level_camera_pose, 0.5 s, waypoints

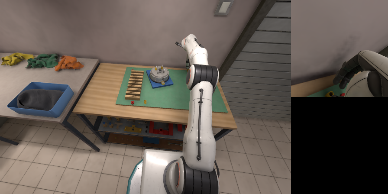R 389 626 841, 2 100 1, 81 -3 58, 26, tips 21 43 177, 34 90 178, 9 90 178, -14 57 93, -30 55 84. Base. Head 5 52. Camera 1466, 0 78 62, 100 0 0
R597657460502600501581497558026t500500500i500500500m500500500r500500500l500500500 B500500500 E500500

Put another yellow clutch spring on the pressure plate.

R597665460502600501581498558026r500500499l501500499
